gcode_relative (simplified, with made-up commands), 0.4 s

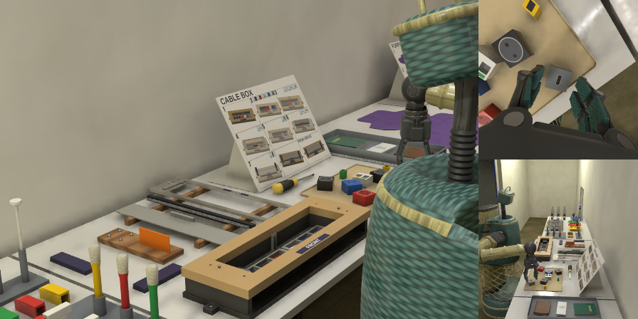R 605 -571 62, -1 0 -100, -71 -70 1, 59. Base. Camera -621 964 698, 77 -57 -30, -60 -80 -2

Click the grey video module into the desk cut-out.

G91 G1 X-0.3 Y0.5 Z-21.6 A0.0 B0.0 C-0.5 S58.9
